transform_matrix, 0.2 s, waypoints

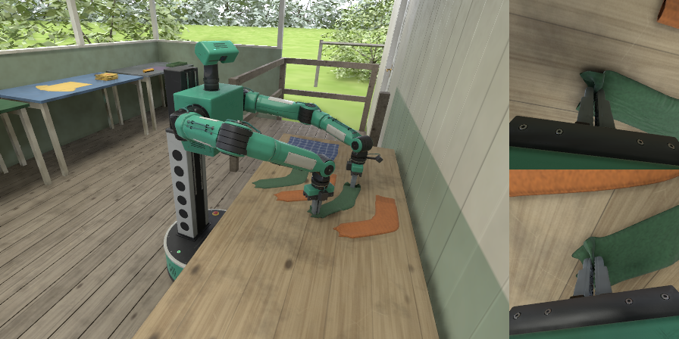R 660 -210 814, 1 1 -100, 74 67 1, 4. L 771 79 815, 0 0 -100, 13 -99 0, 4. Base. Camera 796 -1178 1493, -35 81 -47, 91 41 3
right matrix: -0.670 0.743 0.006 0.660 0.743 0.670 0.009 -0.210 0.003 0.010 -1.000 0.814; gripper: 0.004
left matrix: 0.992 0.130 0.001 0.771 0.130 -0.992 0.001 0.079 0.001 -0.001 -1.000 0.815; gripper: 0.004
base: 0.000 0.000 0.000

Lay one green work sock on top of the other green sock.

right matrix: -0.670 0.742 0.002 0.661 0.742 0.670 0.007 -0.209 0.004 0.007 -1.000 0.818; gripper: 0.006
left matrix: 0.991 0.130 -0.003 0.770 0.130 -0.991 0.002 0.077 -0.003 -0.002 -1.000 0.817; gripper: 0.005
